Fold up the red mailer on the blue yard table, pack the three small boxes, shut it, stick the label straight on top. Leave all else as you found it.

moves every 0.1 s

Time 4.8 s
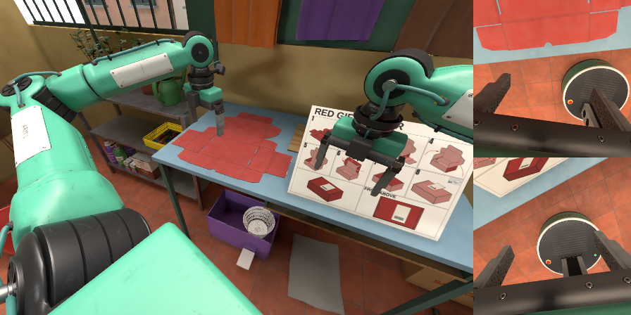C540 R563582325501600500576500435110e626540257 L478584380500600499576500435110e394549348 E541540

R500499498 L500499498
B500502500
B499508499
B498516498
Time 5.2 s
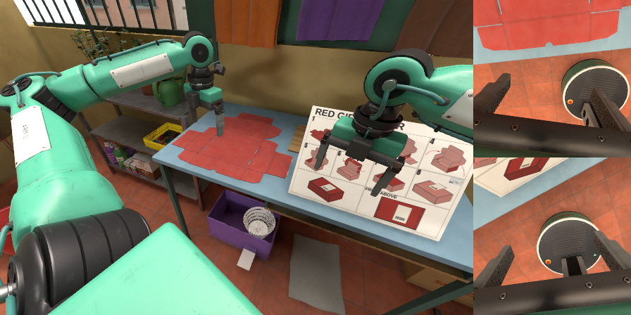C540 R562582325500600500576500435110e626540258 L478584380500600499576500435110e394549348 E541540

B498525498
B497533497
B497540496
B496547495
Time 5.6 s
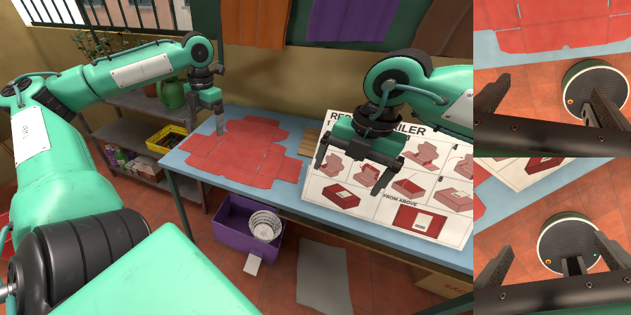C540 R562582325501600500576500435110e627540256 L478584380500600499576499435110e396549346 E541540

R500499499 B495553495
B495558495
L499499499 B495563494
B494567494
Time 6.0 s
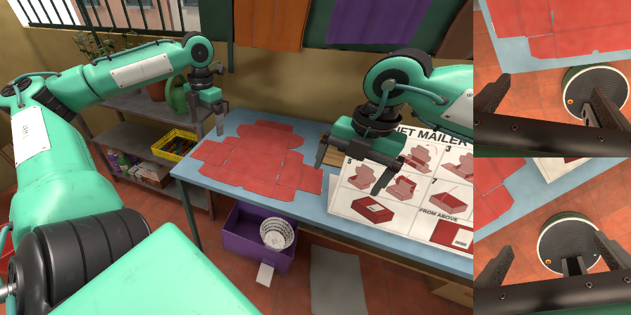C540 R562582325501600500576500435110e628540256 L478584380500600499576499435110e396549346 E541540

B494570493
B494571493
B494572493
B494572493
